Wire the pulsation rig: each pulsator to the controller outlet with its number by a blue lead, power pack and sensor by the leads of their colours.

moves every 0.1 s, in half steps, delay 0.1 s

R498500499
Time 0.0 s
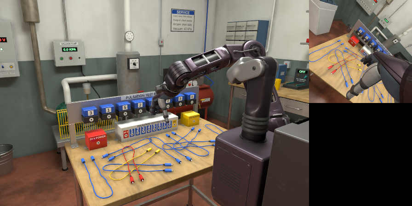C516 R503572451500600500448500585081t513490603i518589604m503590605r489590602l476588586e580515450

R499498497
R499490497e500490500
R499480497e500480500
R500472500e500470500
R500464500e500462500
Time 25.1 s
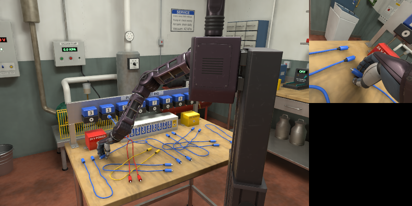C516 R434644506486599494418492556023t512519604i518555605m503554605r490555602l477556591e493552525

Rt501506500i500496500m500495500r500495500l500495500
Rt500506500i500496500m500494500r500495500l500495500
R500504500t500506500i500496500m500494500r500495500l500495500
Rt500506499i500495500m500494499r500495500l501495500
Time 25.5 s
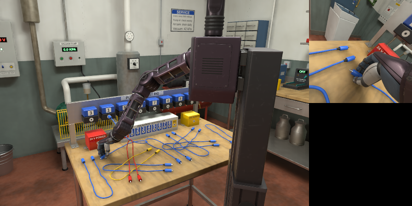C516 R434644506486599494418492556013t512523605i518550605m503548606r490548602l476550592e493552525

Rt500501499i500495500m500500499r500495500l501495500
Ri500495500m500500499
Rt500508499i500498499m500497499r500496500l500497500
Rt501515496i499496497m500494498
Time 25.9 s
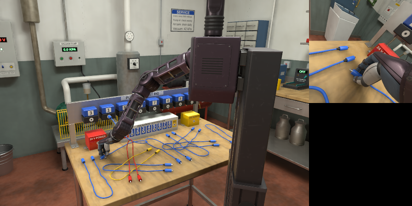C516 R434644506486599494418492556011t513523604i518547606m503547606r490543603l477544592e493553525

Rt502521493i499493496m501493497
Rt502521493i499491496r501497498l500499500
hold
hold
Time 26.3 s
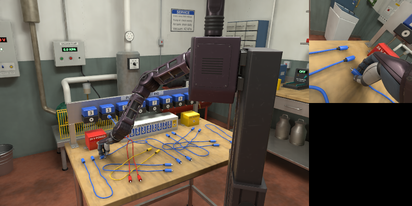C516 R434644506486599494418492556008t514526604i517548605m504546605r490541602l477543592e493553525

hold
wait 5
R501498497
R501492497
R499480498
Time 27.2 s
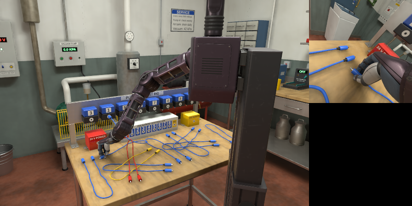C516 R434644506486599494418492556008t514526604i517548605m504546605r490541602l477542592e493552525

R499470498
R502472499
R501482497
R501492497
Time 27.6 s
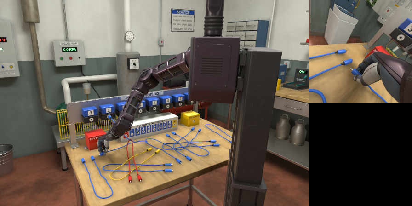C516 R434639506486599494418492556008t514526604i517548605m504546605r490541602l477542592e492548528

hold
hold
R503492497
R502482495
R504462492
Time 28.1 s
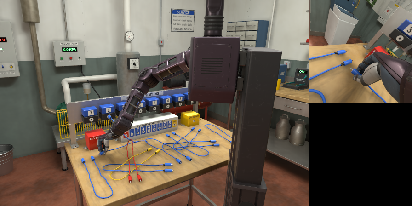C516 R434638506486599494418492556008t514526604i517548605m504546605r490541602l477542592e492547529

R507440489
R510416486500502500500
R511402483499504498500
R518408485497514497500e492432520
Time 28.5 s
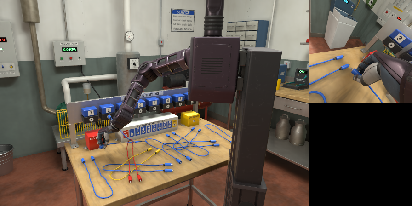C516 R435624504486599494418492557008t514526604i517548605m504546605r490541602l477542592e491536534

R524428489495526493500
R531460497490540489500
R536490504487554488500
R542510510483564487500e499506496
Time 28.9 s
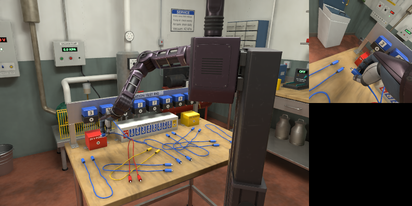C516 R442612504490599490437501578008t514526604i517548605m504546605r490541602l477542592e491529536

R544518509481568488500e491494488
R547520511479570491500e497492497
R547522512479570495500e501500502
R547524512478570498500e509506512
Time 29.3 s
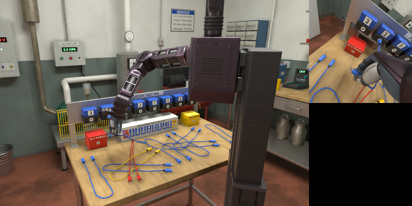C516 R451616506489597480483518597008t514526604i517548605m504546605r490541602l477542592e490529536

R548522514478570499500e520514525
R551524517479570501500e530524536
R555528522481570505500e535530538
R562534535486570507500
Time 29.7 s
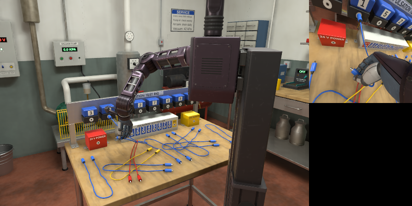C516 R461622510475593474531533589008t514526604i517548605m504546605r490541602l477542592e496533542

R567538548491570505500
R571544559497568503500
R567546567501566502500
R554540565501556502500
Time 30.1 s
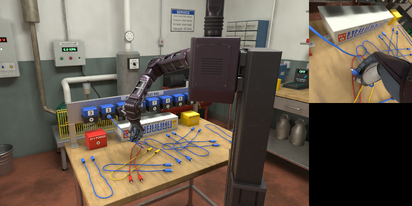C516 R473629521463592484565537566008t514526604i517548605m504546605r490541602l477542592e507540551

R535530560500542500500
R515520546500524500500
R504512533502512499500
R496504518
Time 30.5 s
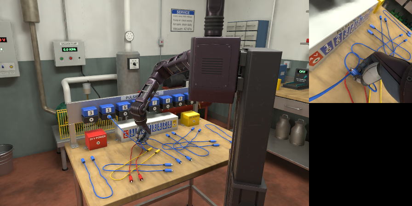C516 R479636533460591495580538546008t514526604i517548605m504546605r490540602l477542592e513542555

R496500508
hold
hold
hold
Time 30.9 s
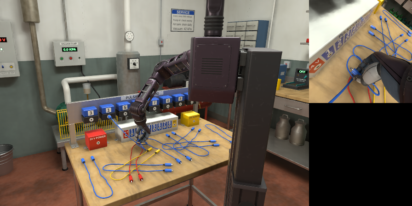C516 R478636535460592496581537546008t514526604i517548605m504546605r490540602l477542592e513542555

R497498503500498500500
R493498511503496501500
R486500526503490503500
R482500537505486502500
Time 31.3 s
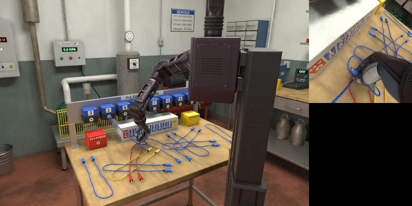C516 R477636537460591496580537548008t514526604i517548605m504546605r490540602l477542592e513542556

R478500544505484502500
R480500544506484504500
R482500537506486504500
R485500529505490502500
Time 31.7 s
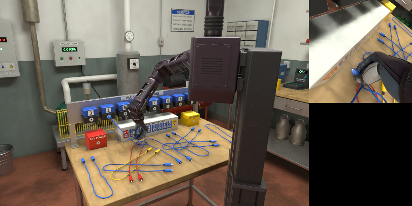C516 R473636546458591494573537558008t514526604i517548605m504546605r490540602l477542592e514541556

R489500521
R492498514
R495498508
hold
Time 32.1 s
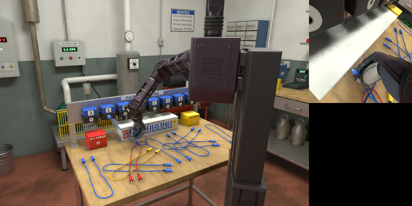C516 R471636550458591494571537561008t514526604i517548605m504546605r490540602l477542592e514541556

R497500503
hold
hold
hold
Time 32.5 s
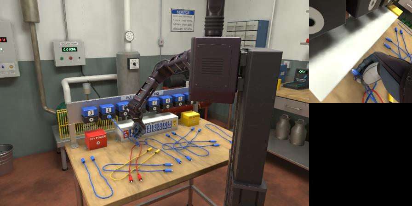C516 R470636551458591494570537561008t514526604i517548605m504546605r490540602l477542592e514541556

R497498503t502529488i499485494m500491496r500498499
Rt504537480i499480490m500488494r500497498
R498498505t504538479i500479490
R496500506m501487494l500499500
R495500508t504538479i499478490
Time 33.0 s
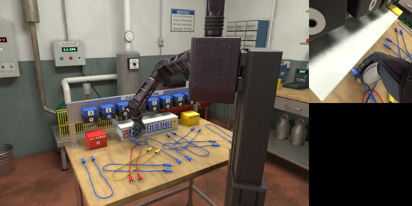C516 R470636551458590494570537561007t514527604i517548605m502546605r489540601l477542592e514541556

R493500509t504538478
R490498512t505539478i499477489m504486493l500498500
R488498513
R488500513
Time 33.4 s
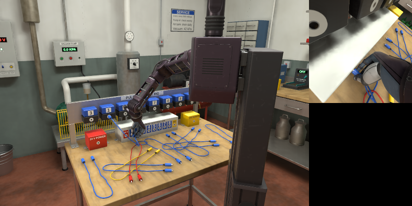C516 R469636552458591494571537561007t514527604i517548606m500545606r489540601l476541592e514541556

R490498512
R490500512
R490500514
R490500514
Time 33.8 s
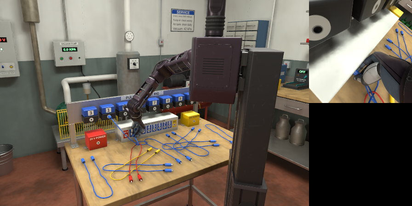C516 R469636552458591493570537561007t513527604i517548606m500545606r489540601l477540592e514541556

R492502514
R495502508
R498500501
R502500495
R505500490
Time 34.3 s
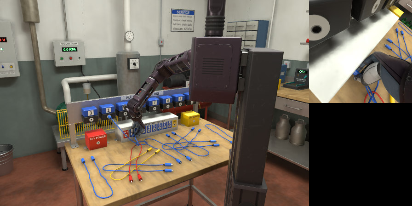C516 R470636552458590494570537561007t513527604i518548606m500545606r489540601l477540592e514541557

hold
R504500492
hold
hold
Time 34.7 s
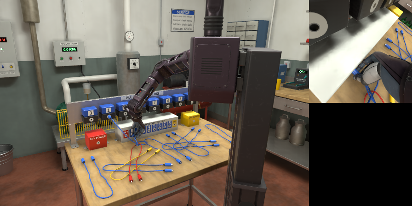C516 R470636552458590494570537561007t515527604i518548606m501545606r490539601l477540592e514541557

Rt503539479i498476489
Rt501530486i499484493m503492495r500503501l498505501
Rt499509497i499499498m503505499r499510501l498513501
Rt497494500i499510499m502513499r499518502l500522501
Rt497491500i498511499m501513499r500512500l501516500
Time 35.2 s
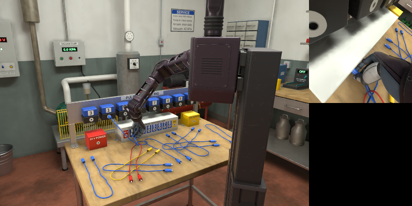C516 R470636551458590494570537561009t515528604i519551606m503549606r489546602l475548593e514541556

Rt497489500i499510499m501510499r501510500l502508499
Rt499494500i500504500m500504500r501506500l501503499
Rt500498500m500501500l501502499
Rt500501500i500499500
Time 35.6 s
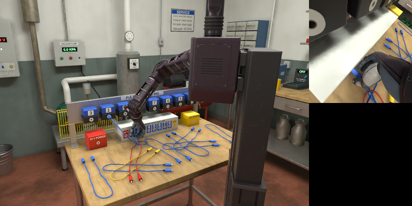C516 R470636551458590494571537561030t513518604i518561605m503560605r490559602l476561592e514541556

R501496497i500499500
R505492496
R512484491
R519474482500498500500
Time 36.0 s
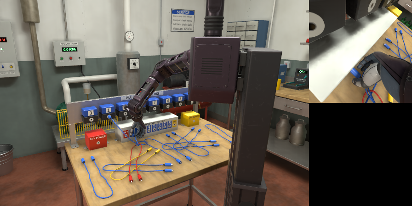C516 R471635551458591494571537561028t513519604i518560605m503560605r490560602l477562592e515540557

R525468469500494500500
R526468456500486500500
R520474446500470500500
R512482440500454500500
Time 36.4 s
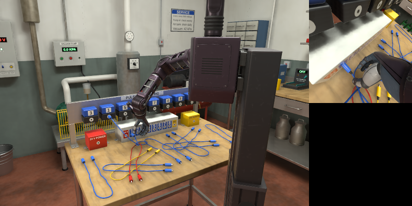C516 R476629543459590489563537568028t513519604i518560605m503560605r490560602l477562592e517536560

R503490439499440498500
R494494443497432499500
R489494447497430499500
R489494447499428498500e494502496
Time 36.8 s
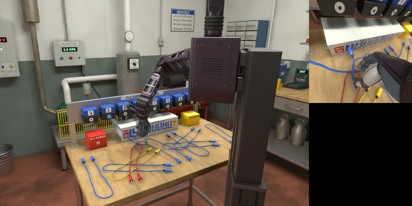C516 R476627530469591471525537589028t513519604i518560605m503560605r490560602l477562592e515535559

R489496447499426498500
R489496447500428500500e497504497
R488496445500428500500e492502495
R488496445500428500500e491504493
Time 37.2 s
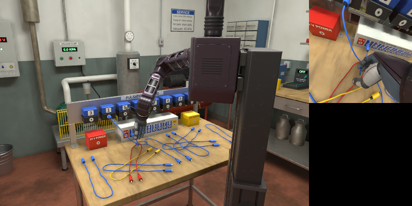C516 R474626519489591460477537590028t513519604i518560605m503560605r490560602l477562592e514536558

R486496445499426498500e488502492
R488496445501426497500e488502492
R488494445502430499500e485504488
R489494447500432500500e479498484
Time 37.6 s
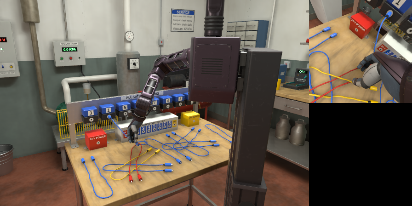C516 R472625506514591461431537562028t513519604i518560605m503560605r490560602l477562592e510537555

R490496455500442500500e484502487
R493498464500454500500e488502490
R498498477500472500500e491502493
R500498487500486500500
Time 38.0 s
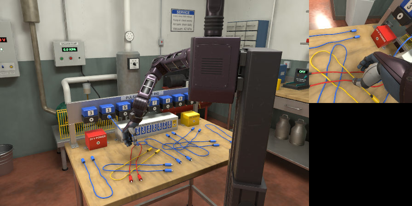C516 R471625500525591467416537540028t513519604i518560605m503560605r490560602l477562592e507537553

R499498492
hold
R499498498500500500500
hold
R502500499
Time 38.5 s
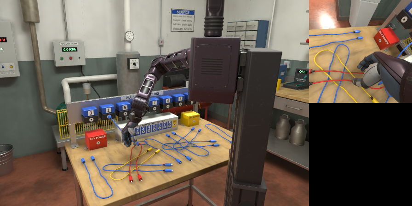C516 R470625499526591467415537538028t513519604i518560605m503560605r490560602l477562592e507536552

B500500499
B493505491
B482514476
B470524461
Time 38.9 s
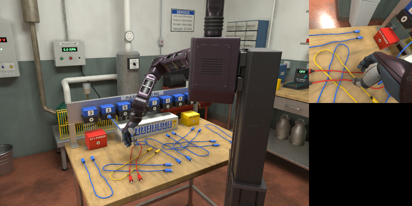C516 R472625500525591466416538539028t513519604i518560605m503560605r490560602l477562592e512536551

B462531450
B456536443
B457535443
B462531449
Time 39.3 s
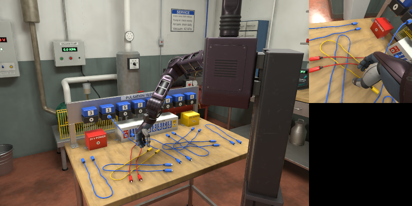C516 R493624494519591464423537551028t513519604i518560605m503560605r490560602l477562592e541536539

B471524460
B482515476
hold
hold
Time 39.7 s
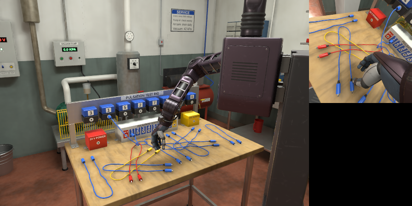C516 R506624489516591462428537559028t513519604i518560605m503560605r490560602l477562592e555536531

hold
hold
hold
hold
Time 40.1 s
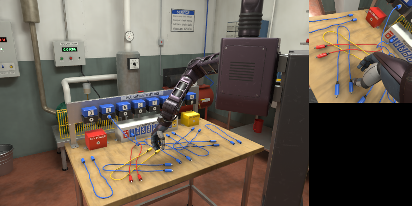C516 R505625490516591461428538559028t513519604i518560605m503560605r490560602l477562592e554536532

hold
hold
hold
R498500494501496502500
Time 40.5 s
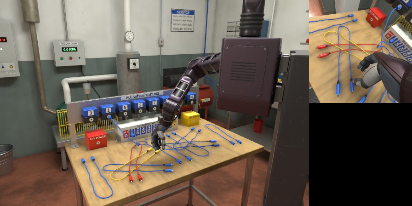C516 R505625490516591462428537559028t513519604i518560605m503560605r490560602l477562592e554536531

R493500487502492503500
R485502476507482507500
R476504466511470512500
R465508451513456518500e473520480
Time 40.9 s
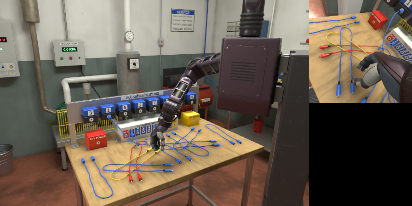C516 R503625487516593466422533553028t513519604i518560605m503560605r490560602l477562592e551538529

R457510443512446523500e478532476
R453510438511440526500e484542474
R454512435509438530500e489544474
R455514437507440530500e497548475
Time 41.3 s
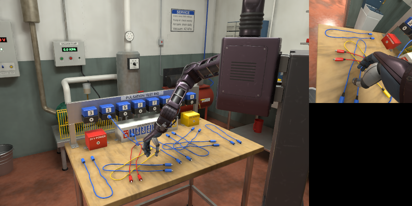C516 R492628474509598481402512514028t513519604i518560605m503560605r490560602l477562592e546545524

R455514441503444528500e501552474
R458520451500454524500e502550472
R460524462500466520500e498544470
R467526474498480511500e497538472
